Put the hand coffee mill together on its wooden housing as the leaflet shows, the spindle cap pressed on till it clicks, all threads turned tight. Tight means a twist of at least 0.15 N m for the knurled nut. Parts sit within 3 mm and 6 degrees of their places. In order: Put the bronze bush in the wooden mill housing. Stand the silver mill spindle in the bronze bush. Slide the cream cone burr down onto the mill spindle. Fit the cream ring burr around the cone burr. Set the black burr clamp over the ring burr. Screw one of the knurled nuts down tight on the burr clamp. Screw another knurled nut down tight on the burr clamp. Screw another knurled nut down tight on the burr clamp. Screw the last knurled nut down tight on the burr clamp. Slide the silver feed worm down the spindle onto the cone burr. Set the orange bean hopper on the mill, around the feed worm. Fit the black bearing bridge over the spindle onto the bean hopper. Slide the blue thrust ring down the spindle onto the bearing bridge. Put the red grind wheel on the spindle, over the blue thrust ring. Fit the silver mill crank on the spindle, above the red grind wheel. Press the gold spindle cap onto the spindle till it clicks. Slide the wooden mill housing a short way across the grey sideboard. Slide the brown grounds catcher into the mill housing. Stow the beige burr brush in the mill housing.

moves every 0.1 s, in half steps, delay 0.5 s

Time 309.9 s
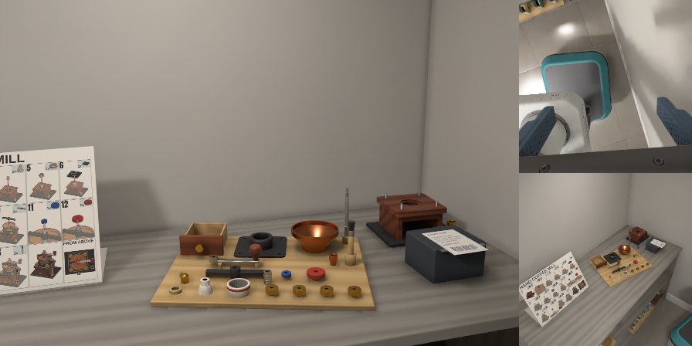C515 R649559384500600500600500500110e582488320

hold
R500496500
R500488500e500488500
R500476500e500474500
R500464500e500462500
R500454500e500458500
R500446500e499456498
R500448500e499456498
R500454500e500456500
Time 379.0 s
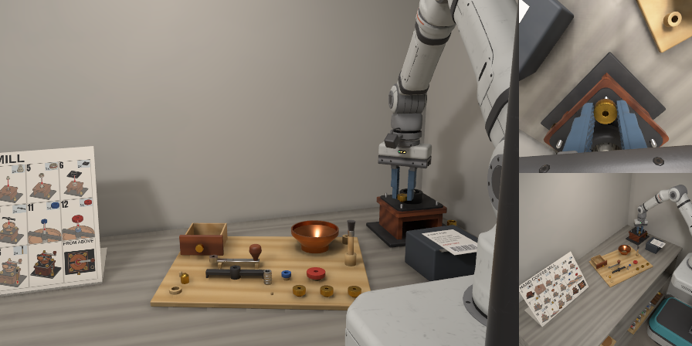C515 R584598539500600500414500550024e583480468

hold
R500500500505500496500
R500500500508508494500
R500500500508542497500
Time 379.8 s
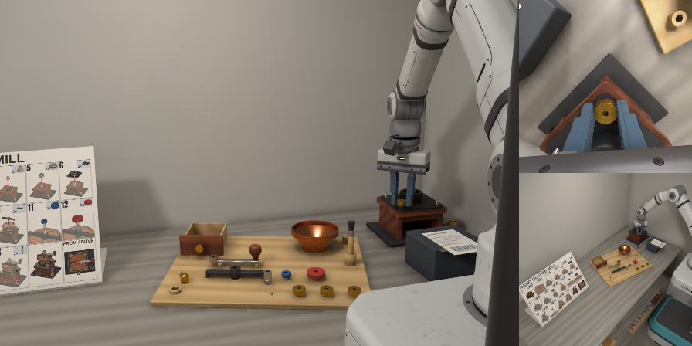C515 R583602539502600502414500551024e582481469

R500500500505606506500
R500500500505606506500
R500500500504606505500
R500500500505606504500
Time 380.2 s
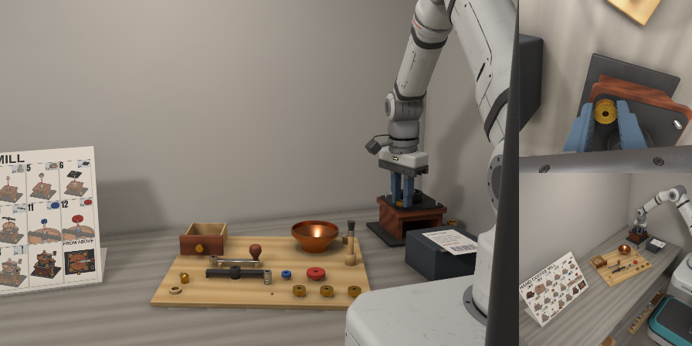C515 R583602539504600503466498594024e582480468

R500500500505606504500
R500498500505604504500
R500498500504604505500
R500498500504606505500
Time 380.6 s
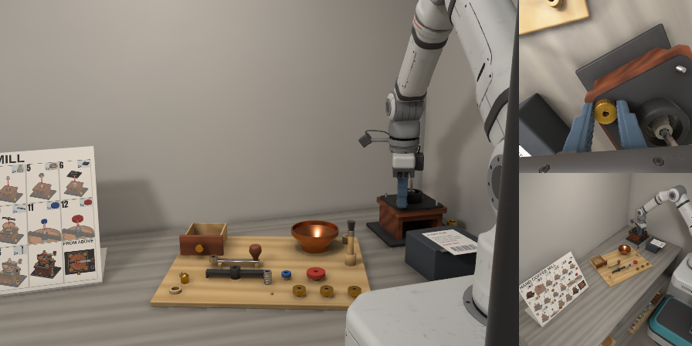C515 R583602539502600502542497591024e582480468

R500498500504606505500
R500498500504606505500
R500498500504606505500
R500498500504606505500
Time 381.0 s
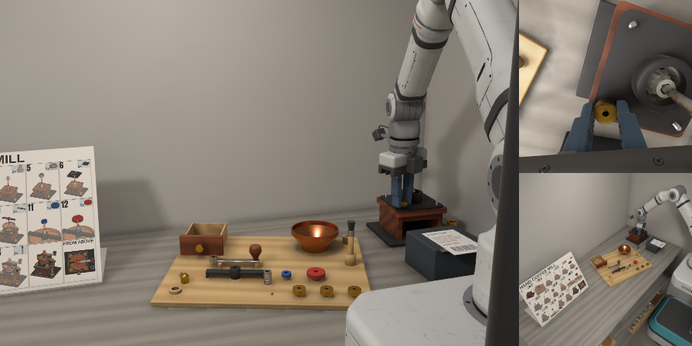C515 R583602539503600503589496545024e582480468

R500498500502606506500
R500500500502606506500
R500500500505606506500
R500500500506606505500
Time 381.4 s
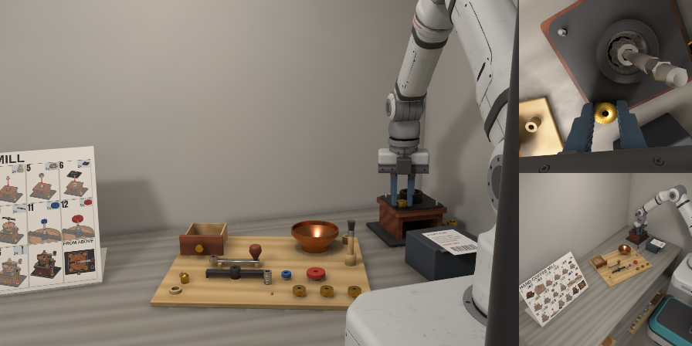C515 R583602539503600504592499460024e582480468

R500498500505606506500
R500498500504604505500
R500498500505604504500
R500498500505606504500
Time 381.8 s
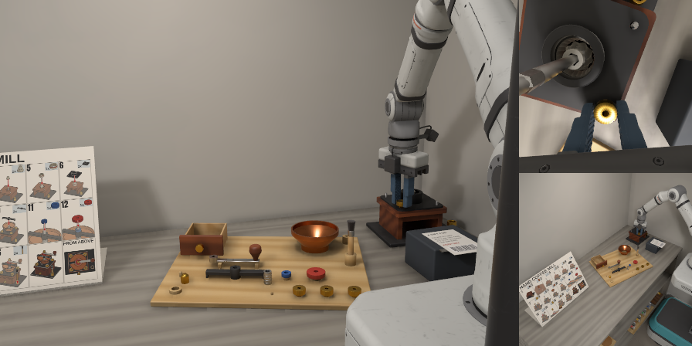C515 R583602539503600503546501411024e582480468

R500498500506606505500
R500498500505606504500
R500498500502600503510
R500498500501564502506
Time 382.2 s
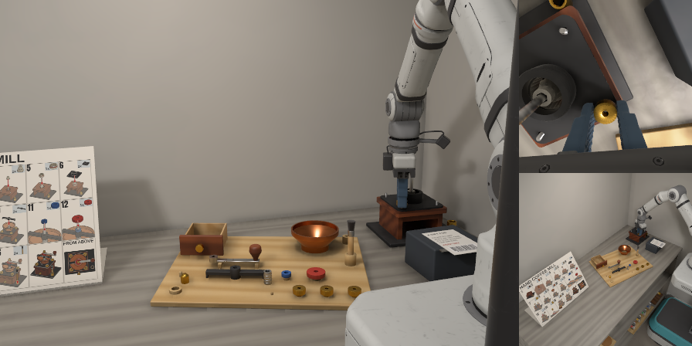C515 R583602539503600502471503404024e582480468

hold
hold
R502500499500492500500
R502500499499456498500
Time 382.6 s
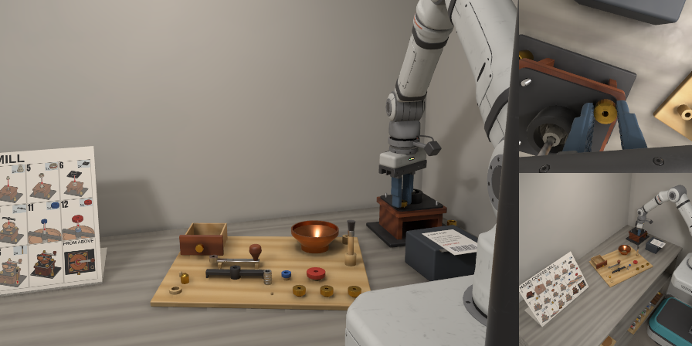C515 R583602539502600503412504452024e582480468

R500500500499418496500
R500500500499400496500
R500500500498396497500
R502500499496394495500
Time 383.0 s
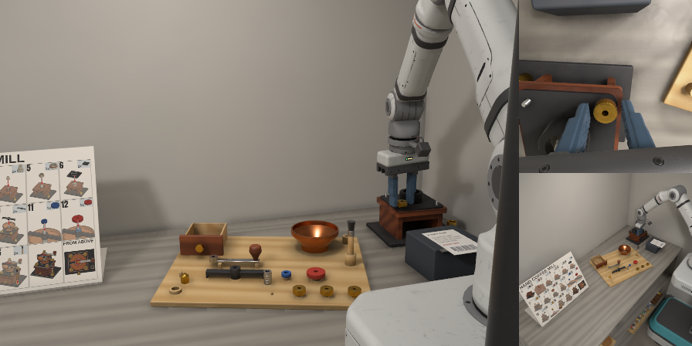C515 R583602539502600503405503468034e582480468

R500500500496394495500
R499500498496396495500
R500500500498396497500
R500498500498394497500
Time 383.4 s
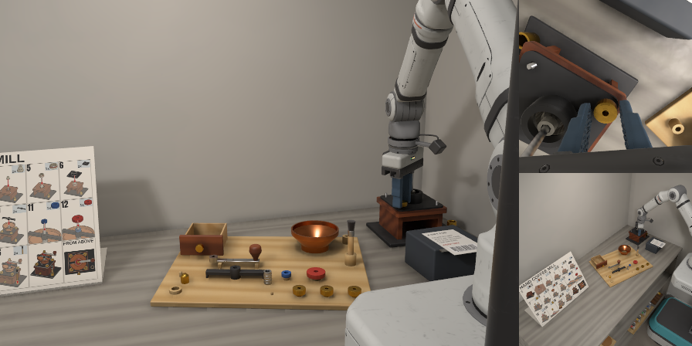C515 R583602539503600504438505422030e582480468

R500498500496394495500
R500500500498396494500
R500500500498396497500
R502498499498394497500
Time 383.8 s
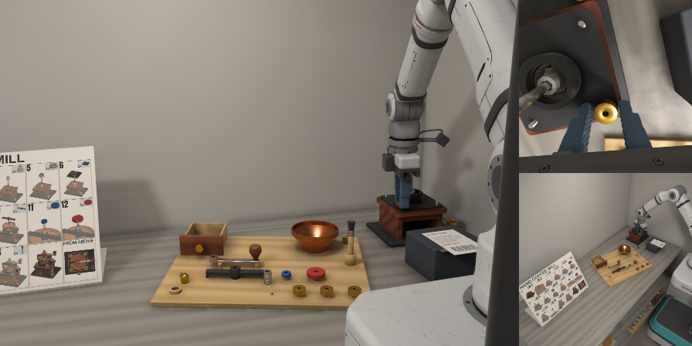C515 R583602539503600503511503401030e582480468

R502500499496394495500
R500500500498396494500
R498500501498396494500
R500498500496394495500
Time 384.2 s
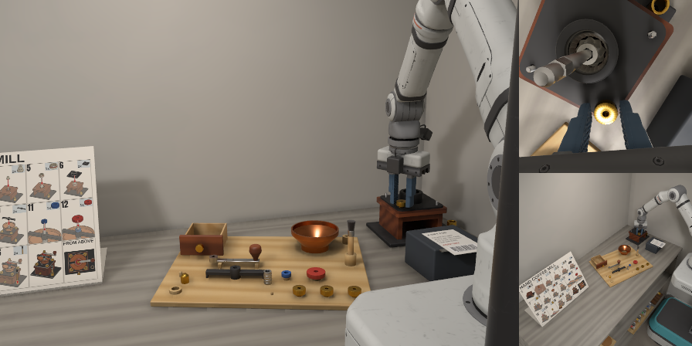C515 R583602539503600504577500436030e582480468

R502500499496394495500
R500500500498396497500
R500500500498396497500
R500498500498394494500
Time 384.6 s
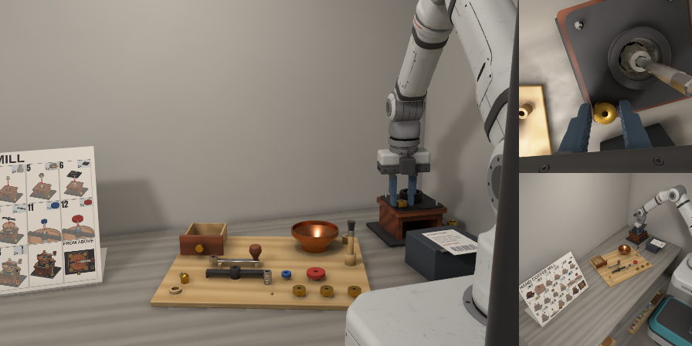C515 R583602539503600504600497508030e582480468

R500500500498394494500
R499500498498394497500
R502500499498396497500
R502498499496396495500
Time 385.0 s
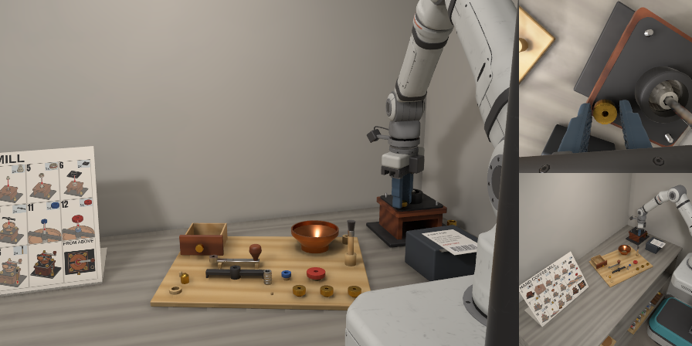C515 R583602539502600503565496575030e582480468

R500498500498402494500
R498500501499438498500
R500500500500476500500
hold
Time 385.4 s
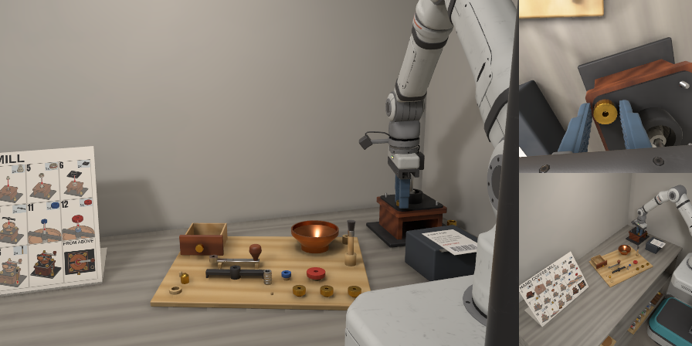C515 R584602539502600504484497599030e582480468

R500498500500500500484
hold
R500500500
hold
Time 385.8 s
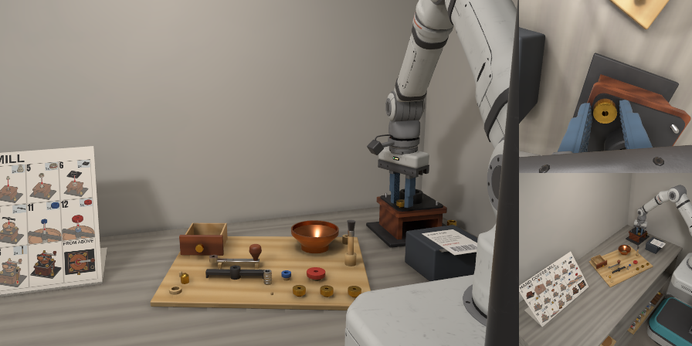C515 R583602539502600503441499581030e582480468

hold
hold
R500500500501544502500
R500500500502586503500
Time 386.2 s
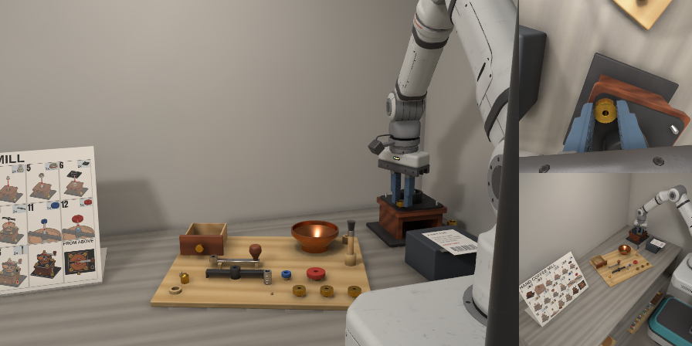C515 R583602539502600503441499580023e582480468

R500500500504604505500
R500500500504604505500
R500500500504606505500
R500500500505606504500
R500500500505606504500
R500500500504604505500
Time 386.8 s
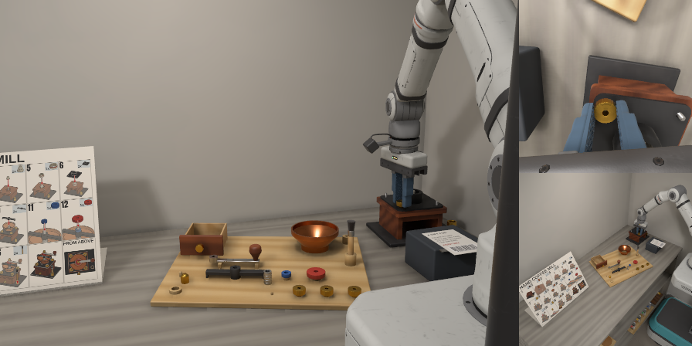C515 R584602539503600503468498595023e582480468

R500500500504604505500
R500500500504606505500
R500500500502606503500
R501500502504606505500
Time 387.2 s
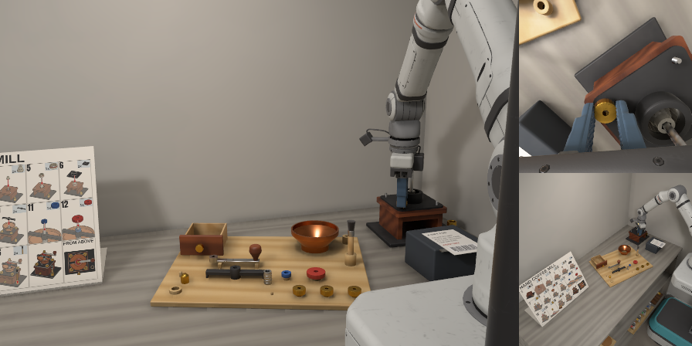C515 R583602539502600503552496586022e582480468

R501500502504604505500
R501500502504604505500
R501500502504606505500
R501500502505606506500
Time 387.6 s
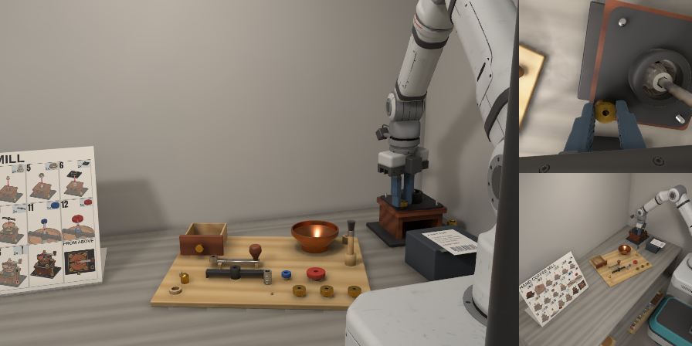C515 R583602539502600504594496534022e582480468

R501500502505606506500
R501498502504606505500
R501498502504604505500
R501498502505604506500
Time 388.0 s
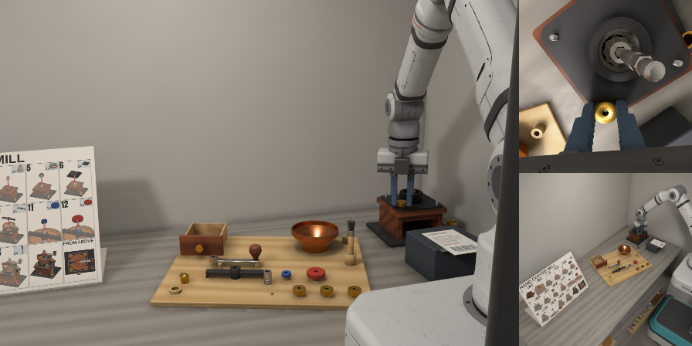C515 R583602539503600503591498459022e582480468

R501498502506606505500
R503498500505606504500
R502498499505606504500
R502498499505606504500
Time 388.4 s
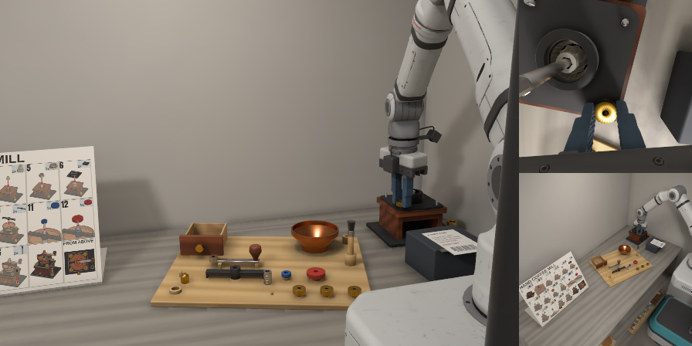C515 R583602539503600503536501407022e582480468

R502498499505604504500
R502498499504598502510
R502498499502562503508
R502498499501524502500
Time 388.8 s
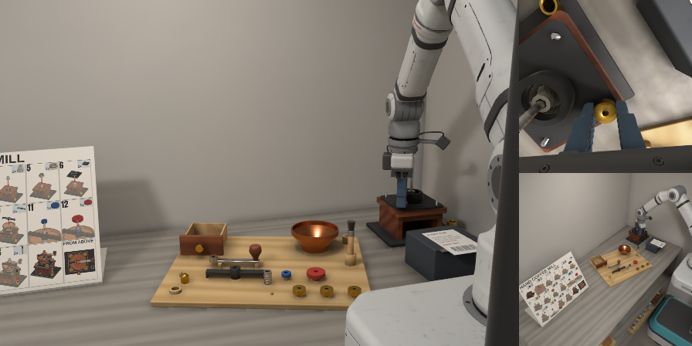C515 R583602539502600502461503408022e582481468

hold
R498500501500492497500
R498500501500456497500
R500500500498418497500
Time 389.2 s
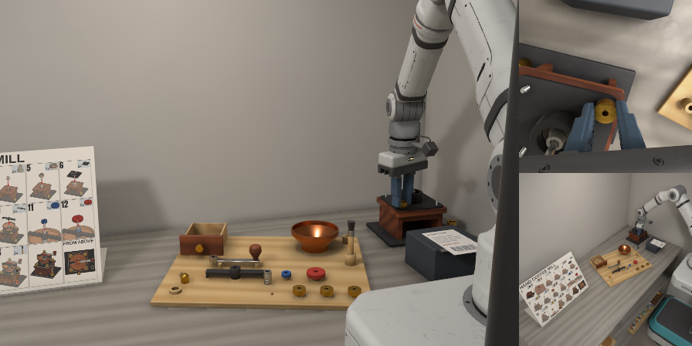C515 R583602539502600503406503465022e582480468

R502500499496398495500
R500500500496396495500
R499500498498396497500
R500500500498394497500
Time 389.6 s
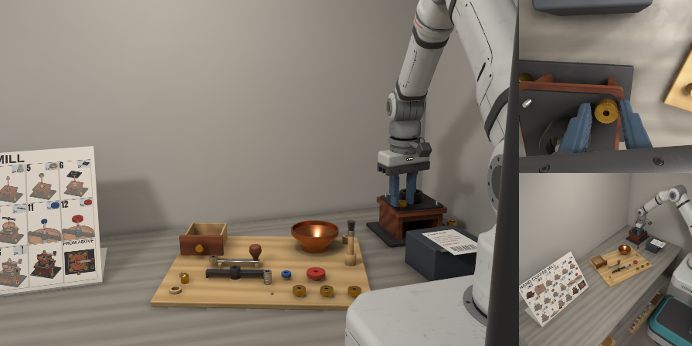C515 R584602539503600504405504468030e582480468

R502500499498394497500
R500500500496394495500
R500498500498396494500
R500498500499396496500
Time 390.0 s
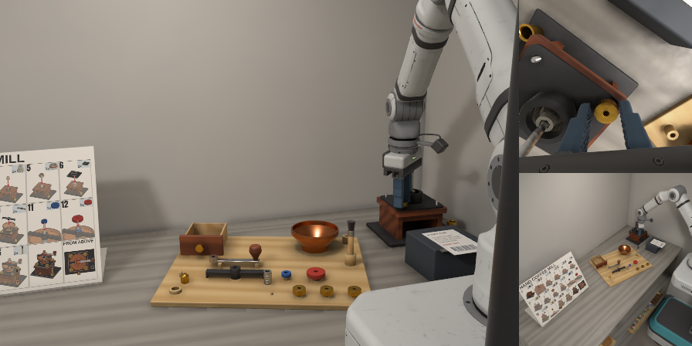C515 R583602539503600503446504416030e582480468

R500498500498394497500
R502500499496394495500
R500500500496396495500
R499500498496396495500
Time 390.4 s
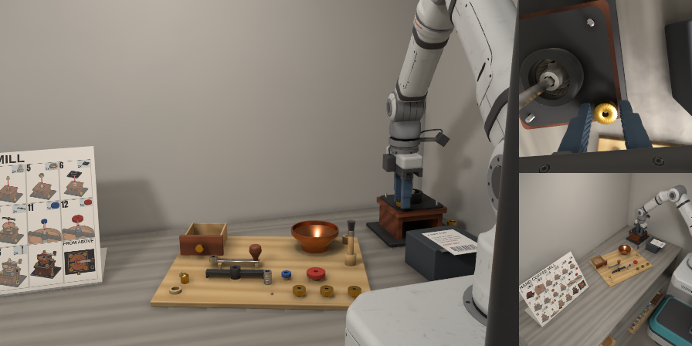C515 R584602539502600503521503402030e582480468

R500500500498394494500
R500500500499394496500
R500498500498396497500
R502498499496396495500
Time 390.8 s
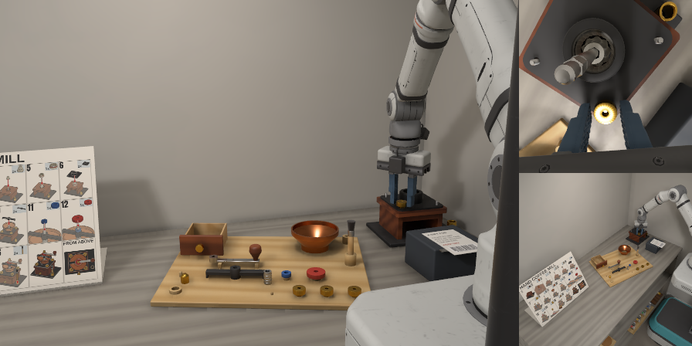C515 R584602539502600503588500453030e582480468

R500500500496394495500
R500500500498394494500
R500500500499396496500
R500500500498396497500
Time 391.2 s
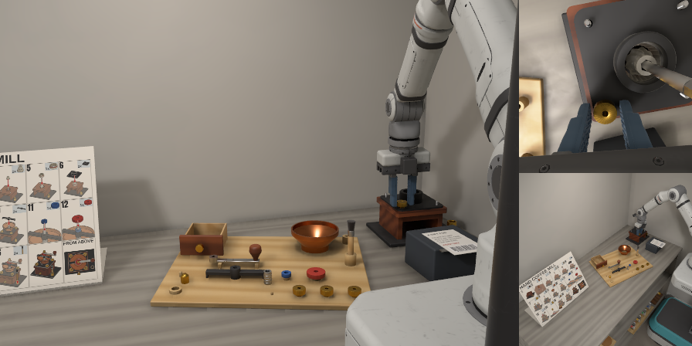C515 R583602539502600504596497527030e582480468

R500500500496394495500
R500500500498394494500
R499498498498394494500
R502498499498402497500
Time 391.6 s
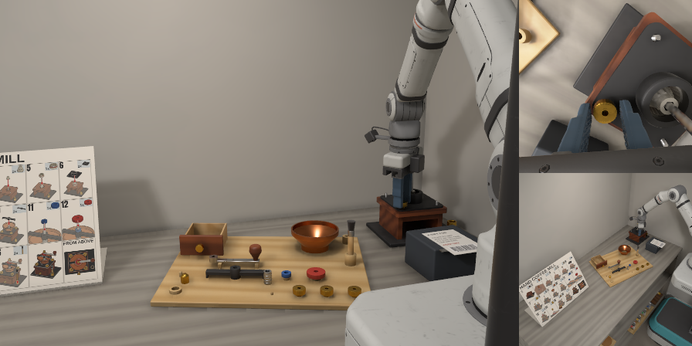C515 R584602539503600503558496582030e582480468

R500500500499438498500
hold
hold
R502498499500500500484
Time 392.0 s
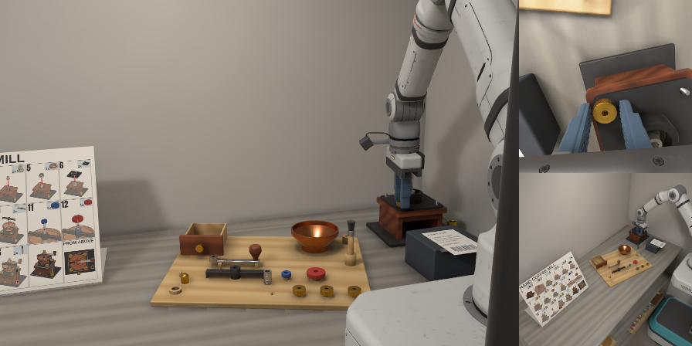C515 R583602539503600504484497599030e582480468

hold
R500500500
hold
hold
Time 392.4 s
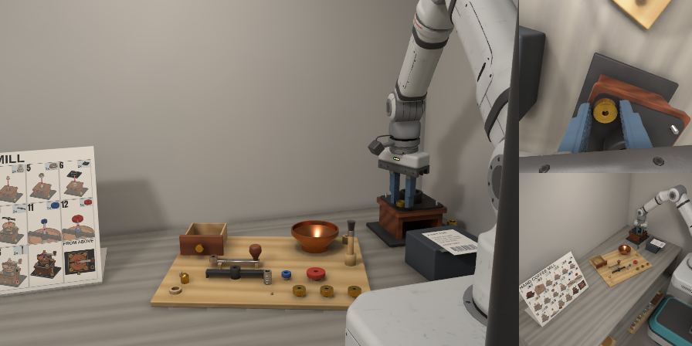C515 R583602539502600504441498581030e582480468

hold
hold
hold
R499500498501544502500
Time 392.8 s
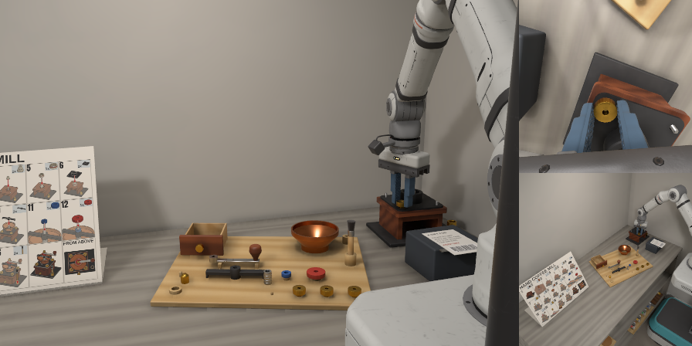C515 R584602539502600504441498581024e582480468

R499500498501586504500
R499500498502604506500
R500500500504606505500
R500500500504606505500
R500500500504606505500
R500500500505604504500
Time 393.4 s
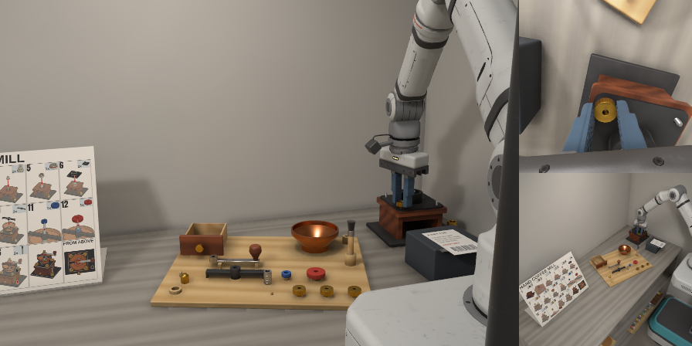C515 R584602539503600504459498591024e582480468

R498500501505604504500
R498500501505606504500
R500500500504606505500
R501500502504604505500
